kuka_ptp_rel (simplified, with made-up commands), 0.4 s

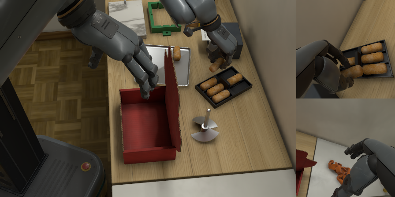R joints 84 66 -39 108 -103 101 -124, 494 -103 1276, 0 0 -100, 100 0 0, 96, tips 17 -13 122, 29 106 123, 6 107 125, -18 107 121. L joints 45 76 -66 99 56 -42 39, 622 353 902, -7 6 -100, -99 13 7, 9, tips 16 -29 123, 25 -63 124, 6 -45 64, -13 -42 57. Torso joints 703. Base. Camera 703 -508 1774, -22 57 -79, 93 35 -1

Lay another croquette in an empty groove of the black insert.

R: PTP_REL {A1 0.09, A2 0.03, A3 0.08, A4 0.22, A5 0.08, A6 0.15, A7 0.19}
L: PTP_REL {A1 13.05, A2 -19.16, A3 -0.53, A4 -30.69, A5 22.76, A6 -8.15, A7 -36.18}
L: GRIP(0.0)
L: SET_thumb({thumb_x 1.0, thumb_y -0.4, thumb_z 0.0})
L: SET_index({index_x -0.3, index_y 0.9, index_z -0.6})
L: SET_middle({middle_x 0.0, middle_y 0.0, middle_z -0.9})
L: SET_ring({ring_x -0.2, ring_y -1.7, ring_z -0.4})
